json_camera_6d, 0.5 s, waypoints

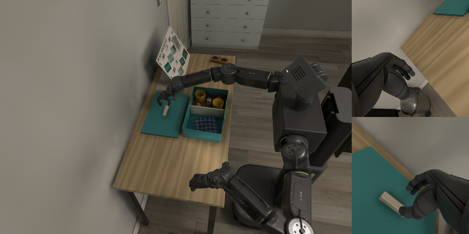R -70 -81 1534, 9 63 77, -98 -10 19, 35, tips 13 15 104, 20 64 105, 6 63 105, -8 33 56, -18 33 50. L 110 307 1085, 8 63 77, 94 22 -27, 26, tips 13 -20 105, 18 -58 106, 4 -58 105, -11 -58 102, -23 -60 92. Base. Camera 1229, -7 -63 -77
{"right": {"position": [-0.070, -0.081, 1.534], "rotation": [-0.196, 0.768, -0.610, -0.977, -0.098, 0.191], "gripper": 0.035, "thumb": [0.013, 0.015, 0.104], "index": [0.020, 0.064, 0.105], "middle": [0.006, 0.063, 0.105], "ring": [-0.008, 0.033, 0.056], "little": [-0.018, 0.033, 0.050]}, "left": {"position": [0.110, 0.307, 1.085], "rotation": [0.338, -0.747, 0.572, 0.938, 0.219, -0.268], "gripper": 0.026, "thumb": [0.013, -0.020, 0.105], "index": [0.018, -0.058, 0.106], "middle": [0.004, -0.058, 0.105], "ring": [-0.011, -0.058, 0.102], "little": [-0.023, -0.060, 0.092]}, "base": [0.000, 0.000, 0.000]}

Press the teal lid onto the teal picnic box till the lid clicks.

{"right": {"position": [-0.073, -0.073, 1.545], "rotation": [-0.211, 0.770, -0.602, -0.974, -0.117, 0.192], "gripper": 0.035, "thumb": [0.013, 0.015, 0.104], "index": [0.020, 0.064, 0.105], "middle": [0.006, 0.063, 0.105], "ring": [-0.008, 0.034, 0.056], "little": [-0.018, 0.033, 0.050]}, "left": {"position": [0.110, 0.308, 1.084], "rotation": [0.334, -0.746, 0.576, 0.939, 0.214, -0.267], "gripper": 0.025, "thumb": [0.013, -0.020, 0.105], "index": [0.018, -0.058, 0.106], "middle": [0.004, -0.058, 0.105], "ring": [-0.011, -0.058, 0.102], "little": [-0.023, -0.061, 0.092]}, "base": [0.000, 0.000, 0.000]}
